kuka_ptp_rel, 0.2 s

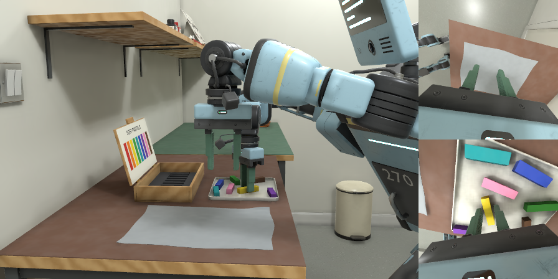R joints -14 114 49 127 100 -78 50, 422 -318 823, 0 0 -100, 7 -100 0, 26. L joints 142 -5 -83 42 96 -105 -68, 622 -7 975, 1 0 -100, 90 -44 1, 40. Torso joints 266. Base. Camera 912 721 1152, -33 -93 -16, -94 34 -2

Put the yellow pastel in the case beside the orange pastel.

R: GRIP(13.4)
L: PTP_REL {A1 0.00, A2 0.02, A3 0.01, A4 0.05, A5 0.00, A6 0.00, A7 0.03}
